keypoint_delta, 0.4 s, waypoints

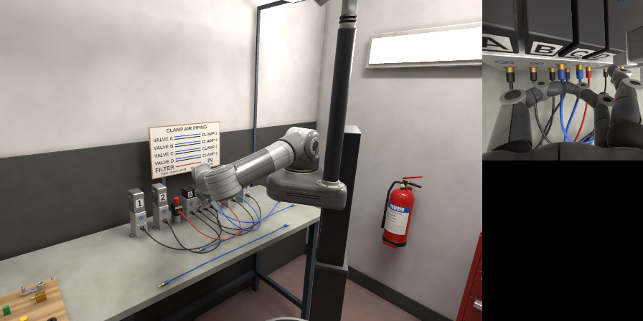R -164 620 1386, 2 78 63, 75 -42 51, 0, tips 0 -12 158, 30 90 178, 0 9 164, -30 90 178. Base. Camera 720, 1 27 96, 100 -2 0

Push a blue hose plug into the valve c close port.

R501500500487507491511493508t500489499i500527485m500511497r500534480 B500500500
